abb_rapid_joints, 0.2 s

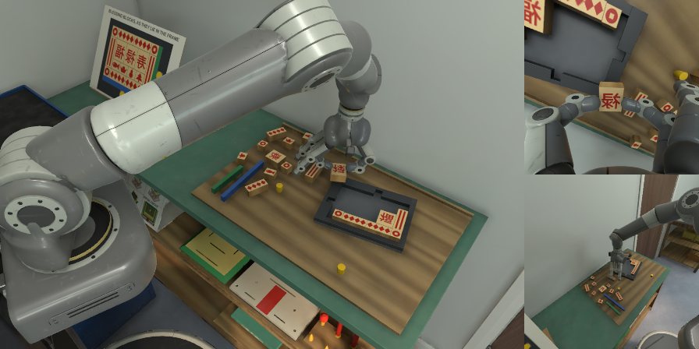R joints 17 64 42 81 -63 63 -123, 687 109 79, -2 2 -100, -79 61 3, 32, tips 0 -30 158, 30 108 169, 0 25 160, -30 108 169. Torso joints 838. Camera 124 -485 805, 36 64 -68, 87 -49 0
MoveAbsJ [16.7,64.1,41.7,80.6,-62.7,63.4,-123.4], vmax, fine, tool0;
g_MoveTo 31.6;
Set_thumb [0.0,-29.7,157.9];
Set_index [30.3,107.9,168.8];
Set_middle [0.0,25.2,159.7];
Set_ring [-30.3,107.9,169.0];
Set_torso [838.4];

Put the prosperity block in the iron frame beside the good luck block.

MoveAbsJ [22.0,62.6,40.2,82.8,-60.7,61.2,-120.3], vmax, fine, tool0;
g_MoveTo 16.8;
Set_thumb [0.0,-27.7,157.0];
Set_index [30.3,108.0,168.7];
Set_middle [0.0,22.7,158.8];
Set_ring [-30.3,108.0,168.9];
